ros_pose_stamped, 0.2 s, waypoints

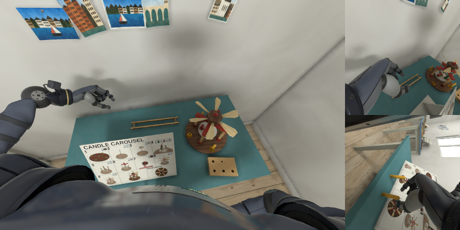R 112 74 86, 69 18 -70, -26 97 0, 16, tips 15 25 124, 15 69 126, 7 44 74, -9 40 66, -21 39 60. L 420 342 362, -2 -70 -71, -100 1 1, 15, tips 15 -26 124, 15 -68 125, 6 -43 74, -10 -40 66, -21 -39 60. Base. Camera 118 11 817, 52 8 -85, 15 -99 0
right_pose: {position: {x: 0.1122, y: 0.0735, z: 0.0864}, orientation: {x: -0.119, y: 0.916, z: 0.049, w: 0.381}}
right_gripper: {position: 0.0160}
right_thumb: {thumb_x: 0.0150, thumb_y: 0.0251, thumb_z: 0.1244}
right_index: {index_x: 0.0154, index_y: 0.0686, index_z: 0.1260}
right_middle: {middle_x: 0.0066, middle_y: 0.0437, middle_z: 0.0740}
right_ring: {ring_x: -0.0095, ring_y: 0.0403, ring_z: 0.0656}
right_little: {little_x: -0.0210, little_y: 0.0390, little_z: 0.0598}
left_pose: {position: {x: 0.4199, y: 0.3417, z: 0.3618}, orientation: {x: 0.653, y: -0.655, z: 0.263, w: 0.274}}
left_gripper: {position: 0.0153}
left_thumb: {thumb_x: 0.0149, thumb_y: -0.0255, thumb_z: 0.1241}
left_index: {index_x: 0.0151, index_y: -0.0685, index_z: 0.1253}
left_middle: {middle_x: 0.0060, middle_y: -0.0432, middle_z: 0.0742}
left_ring: {ring_x: -0.0096, ring_y: -0.0400, ring_z: 0.0659}
left_little: {little_x: -0.0210, little_y: -0.0390, little_z: 0.0597}
base: {forward: 0.0000, left: 0.0000, turn_left: 0.000}

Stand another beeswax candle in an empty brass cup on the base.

right_pose: {position: {x: 0.1191, y: 0.0748, z: 0.0793}, orientation: {x: -0.118, y: 0.916, z: 0.050, w: 0.381}}
right_gripper: {position: 0.0159}
right_thumb: {thumb_x: 0.0151, thumb_y: 0.0251, thumb_z: 0.1244}
right_index: {index_x: 0.0150, index_y: 0.0693, index_z: 0.1259}
right_middle: {middle_x: 0.0065, middle_y: 0.0438, middle_z: 0.0742}
right_ring: {ring_x: -0.0095, ring_y: 0.0402, ring_z: 0.0653}
right_little: {little_x: -0.0208, little_y: 0.0390, little_z: 0.0599}
left_pose: {position: {x: 0.4197, y: 0.3418, z: 0.3620}, orientation: {x: 0.653, y: -0.655, z: 0.263, w: 0.274}}
left_gripper: {position: 0.0150}
left_thumb: {thumb_x: 0.0148, thumb_y: -0.0255, thumb_z: 0.1241}
left_index: {index_x: 0.0151, index_y: -0.0677, index_z: 0.1252}
left_middle: {middle_x: 0.0057, middle_y: -0.0437, middle_z: 0.0739}
left_ring: {ring_x: -0.0096, ring_y: -0.0400, ring_z: 0.0658}
left_little: {little_x: -0.0208, little_y: -0.0389, little_z: 0.0597}
